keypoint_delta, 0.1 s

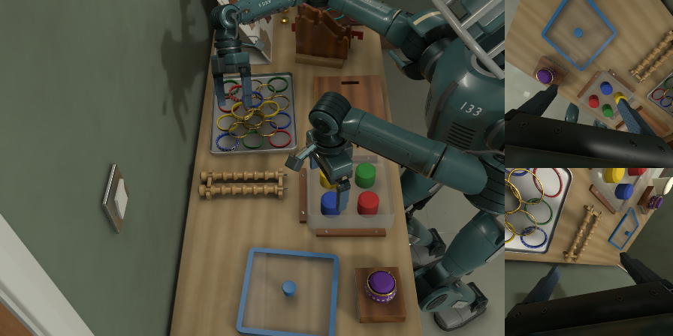R -131 1004 1026, 3 77 -63, 62 -51 -59, 110. L 78 940 703, 0 100 0, -37 0 93, 110. Base. Camera 1209, -7 78 63, 100 8 0

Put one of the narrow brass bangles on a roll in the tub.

R497486510494506546507544533 L500500500 B500500500
